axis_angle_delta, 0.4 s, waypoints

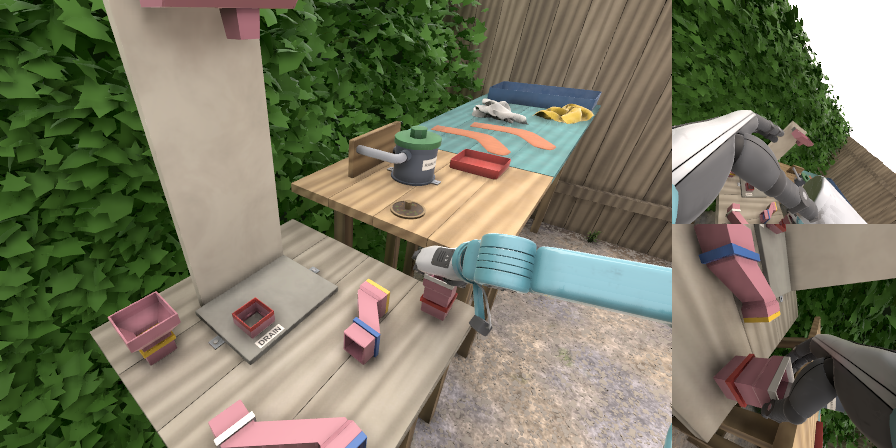R 483 -515 98, 16 -62 -77, 97 26 0, 50, tips 15 13 125, 22 78 125, 5 79 125. L 177 251 643, 14 -99 0, -99 -14 -3, 96, tips 15 12 123, 21 -106 124, 4 -106 125. Base. Head -37 33. Camera 216 -53 536, 68 -50 -54, -60 -80 0

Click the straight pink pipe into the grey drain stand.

right position: -0.6 1.7 3.0; rotation: 0.77 -0.15 -0.63 15.1; gripper: 3.7; thumb: 0.7 5.8 -2.6; index: -0.2 -4.1 -1.5; middle: 0.0 -2.4 -0.8
left position: 0.0 0.0 0.0
base: 0.0 0.0 0.0
